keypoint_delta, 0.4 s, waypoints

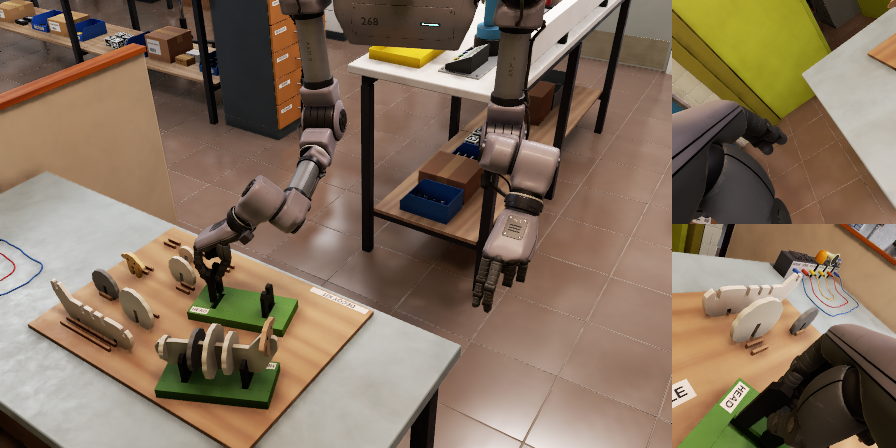R -288 883 1102, -7 99 -8, -99 -6 15, 3, tips 15 39 124, 21 57 125, 5 55 125, -12 42 56, -28 40 51. L 257 752 897, -2 100 -4, 50 5 86, 96, tips 15 12 123, 26 -105 124, 5 -106 125, -11 -40 66, -27 -38 60. Base. Camera 983, -2 56 83, 100 3 0

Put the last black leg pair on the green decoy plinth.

R504506501489500496498500495t505535481i498481492m500481489r500500500l500500500 L500500500t500500500i500500500m500500500r500501501l500500500 B500500500
